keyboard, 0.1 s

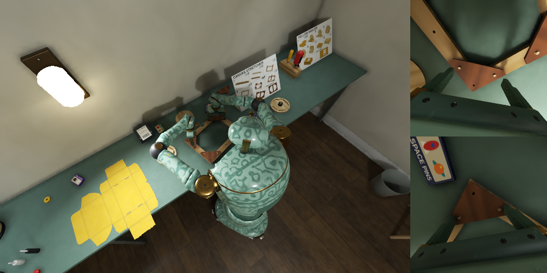R -16 1181 869, 0 100 1, 100 0 2, 108. L -194 1154 682, 0 100 0, 2 0 -100, 108. Base. Camera 1999, -8 86 51, 100 9 0

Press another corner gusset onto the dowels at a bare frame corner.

R> f3
